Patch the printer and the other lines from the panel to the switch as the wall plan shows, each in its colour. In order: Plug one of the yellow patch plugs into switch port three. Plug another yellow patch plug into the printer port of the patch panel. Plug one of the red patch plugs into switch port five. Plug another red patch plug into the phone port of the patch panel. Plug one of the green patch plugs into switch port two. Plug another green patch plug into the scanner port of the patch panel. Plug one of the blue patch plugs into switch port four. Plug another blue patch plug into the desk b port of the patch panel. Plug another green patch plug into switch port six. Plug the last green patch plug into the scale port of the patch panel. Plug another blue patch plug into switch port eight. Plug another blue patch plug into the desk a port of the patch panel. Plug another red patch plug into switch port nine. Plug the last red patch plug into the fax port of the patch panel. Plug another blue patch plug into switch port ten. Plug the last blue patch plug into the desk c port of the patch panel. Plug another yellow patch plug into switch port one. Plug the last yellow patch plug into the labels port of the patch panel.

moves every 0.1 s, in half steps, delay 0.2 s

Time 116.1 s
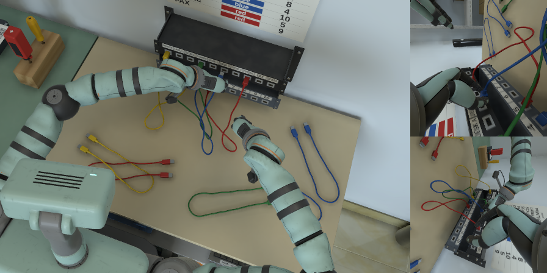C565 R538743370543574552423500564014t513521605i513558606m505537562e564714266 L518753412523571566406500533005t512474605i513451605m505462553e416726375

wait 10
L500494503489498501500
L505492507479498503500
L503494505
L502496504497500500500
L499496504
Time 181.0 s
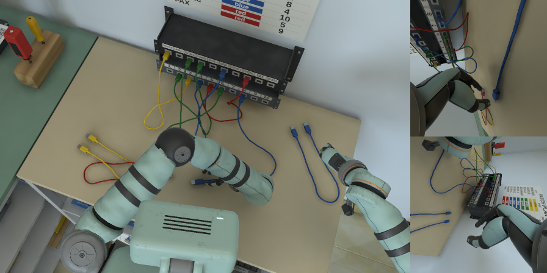C565 R593743351543574552423500564014t513521604i513558605m505536562e624724251 L510793352427567487518500402014t513479604i513442605m506463562e489715341

hold
hold
L493510499
L487522497
L484528497
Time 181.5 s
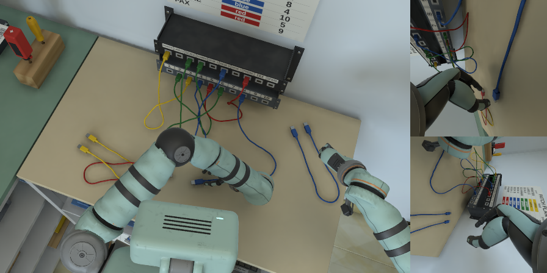C565 R592743352543574552423500564014t513521604i513558605m505536562e624724251 L510793352427567487518500402014t513479604i513442605m506463562e489715341

L486526499t500498500i500502500
L491520498t500495500i500504500e501524508
L494516498i500504500e501524508
Lt500496500i500504500
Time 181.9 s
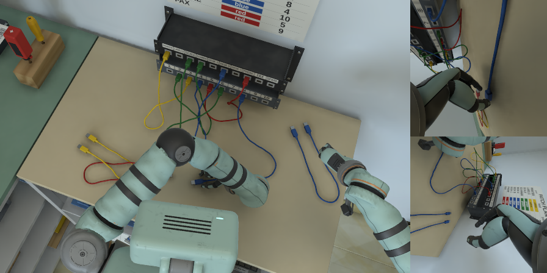C565 R592743352543574552423500564014t513521604i513558605m505536562e624724251 L508799351427567487517500402014t513479604i513443605m506463562e489718343

Lt500496500i500505500
Lt500496500
L497494497t500498500i500505500
L494476492t500497499i500504499
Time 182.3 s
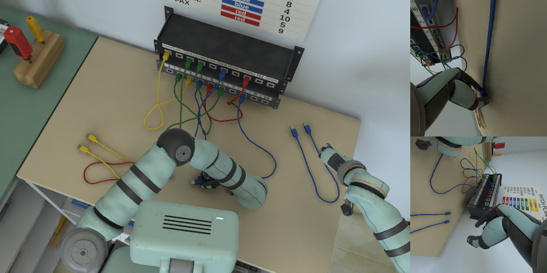C565 R592743352543574552423500564014t513521604i513558605m505536562e624724251 L508802351427567487518500402007t513474604i513447605m506463562e489721344

L489452485500504500500t501492497i502508497m500500498
L487430487500516500500t501488496i502511495m500500497
L488418495501530498500
L489420507501544498500t501488496i502511496m500500497e459436497
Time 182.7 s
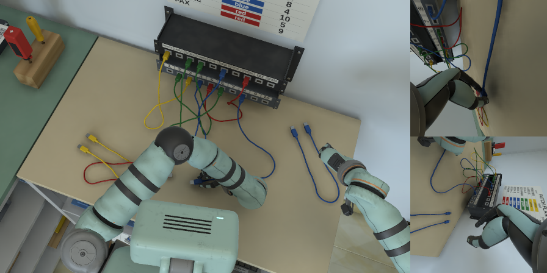C565 R593743352542574552423500564014t513521604i513558605m505536562e624724251 L507797350427567488516500401005t513473604i513449606m506463562e488716343

L491428521500552500500e443452513
L493436531500554500500m500500497e430476531
L494442539500554500500
L495444547498554499500
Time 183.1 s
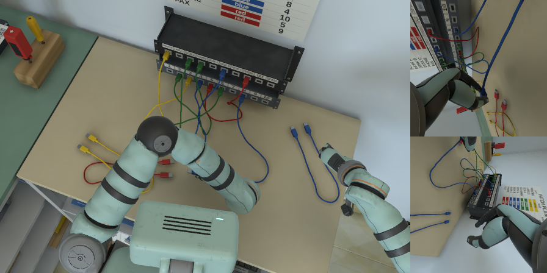C565 R592743351542574552423500564014t513521604i513558605m505536562e624724251 L505780352428568512484500401003t513472604i514450605m506463558e478701343

L496448551498554499500m500500498
L495450556500554500500e389560559
L496452561500556500500e382580555
L496458567500554497500m500500498e383598544
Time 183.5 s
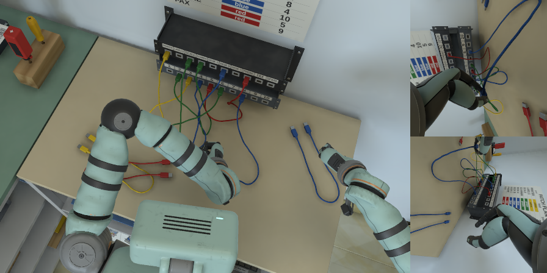C565 R592743352542574552423500563014t513521604i513558605m505536562e624724251 L505768363440569539445500417003t513472604i514450605m506463556e457702353

L495462569500554497500
R498496499 L494464573500554500500
L497466573500556500500
L500474572500556497500
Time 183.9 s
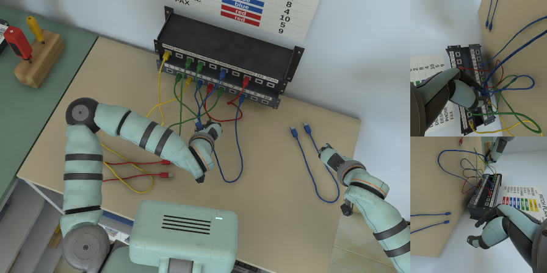C565 R592743352542574552423500564014t513521604i513558605m505536562e624724251 L506758378462571560415500447003t513472604i514450605m506463553e432721362

L501478571500556497500
L501484568498558499500
L502490567498556499500
L505498566498552499500
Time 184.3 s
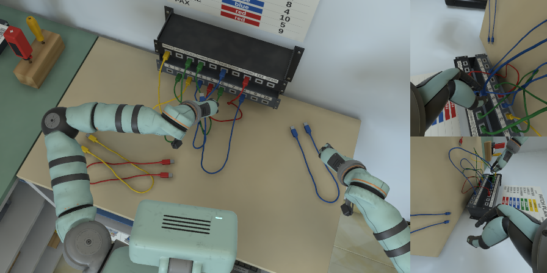C565 R592743351543574552423500564014t513521604i513558605m505536562e624724251 L506753393486571569402499480003t513472604i514449605m506463553e416730361

L505504563500546497500t503489497m500499500
L506506552500532497500
L506508536500518497500
L503506518
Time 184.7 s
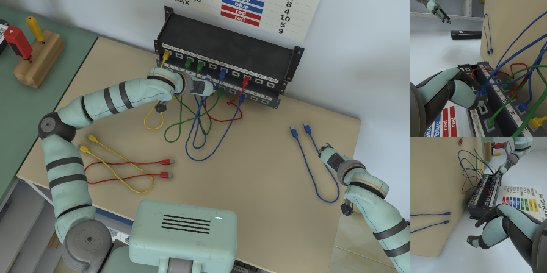C565 R592743352543574552423500564014t513521604i513558605m505536562e624724251 L508751408514572568402499521003t513472604i514449605m506463553e414736361

hold
hold
hold
hold
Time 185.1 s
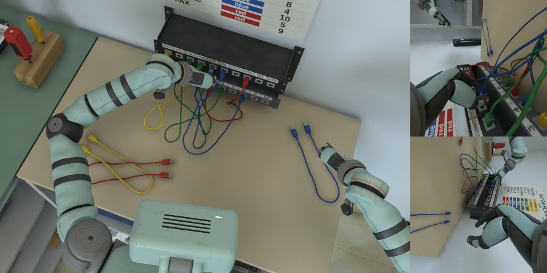C565 R592743352543574552423500564014t513521604i513558605m505536562e624724251 L510753415523572565406501533004t514472604i514450605m506462553e417739362

hold
hold
hold
hold
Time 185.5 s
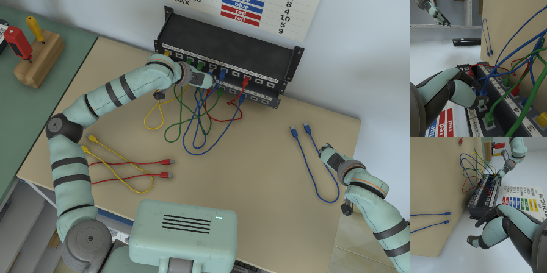C565 R592743352543574552423500564014t513521604i513558605m505536562e624724251 L510753415523572565406501533004t514472604i514450605m506462553e417739362

hold
hold
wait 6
L500494503502502501500
L501494506500504503500
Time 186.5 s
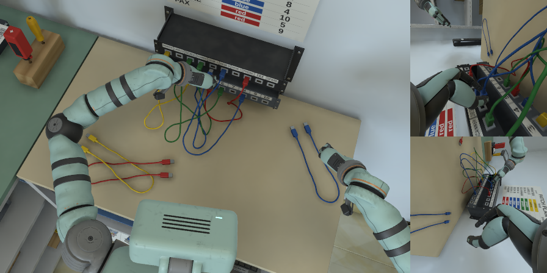C565 R592743352543574552423500564014t513521604i513558605m505536562e624724251 L510753415523572566406501533004t514472604i514450605m506462553e417739362

L501496506
L502496504
L502496504
L501498506
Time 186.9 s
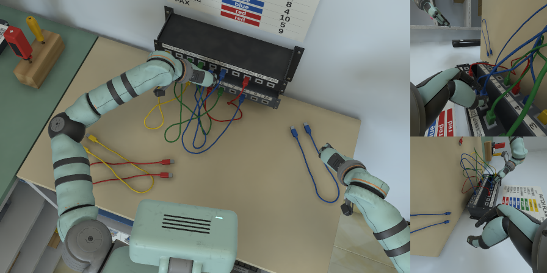C565 R592743352543574552423500564014t513521604i513558605m505536562e624724251 L510753416523572565406499535004t514472604i514450605m506462553e418739362

L501498506
L501496506
hold
L500498503
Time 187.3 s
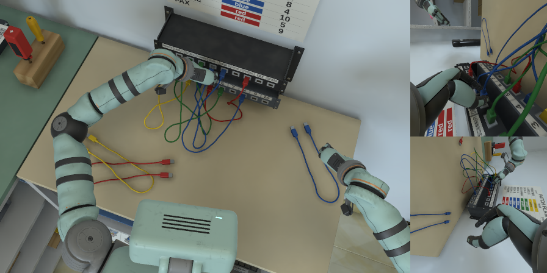C565 R592743352543574552423500564014t513521604i513558605m505536562e624724251 L511753418524572565406499535004t515472604i514450605m506462553e420739363

hold
hold
Lt499488496
Lt499485495i501514495
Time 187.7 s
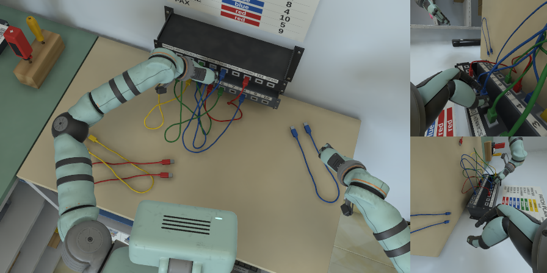C565 R592743351543574552423500564014t513521604i513558605m505536562e624724251 L511753418524572565406499535004t515472604i514450605m506462553e420739363

L499498502t501476489i503523489
L497498503t502471485i505528485
Li505529485
L498498506t502472486i506529484
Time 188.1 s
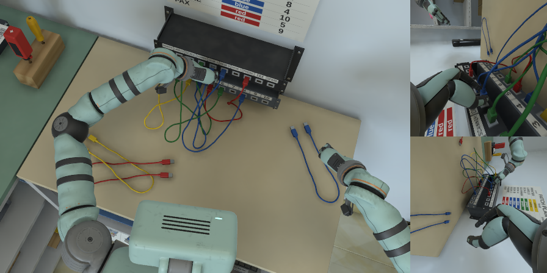C565 R592743351543574552423500564014t513521604i513558605m505536562e624724251 L511753418524572565406499535003t515471604i514450605m506462553e420739363

L498498509
L499498507i506530484
L500498510
L499498514t502473487i506528485
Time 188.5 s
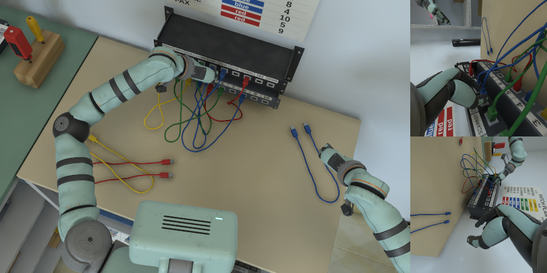C565 R592743351543574552423500564014t513521604i513558605m505536562e624724251 L511753419524572565406499535002t515470604i513449605m506462553e421739363

L500500518
L501500521t500474487
L502502523
L502502523t500474487
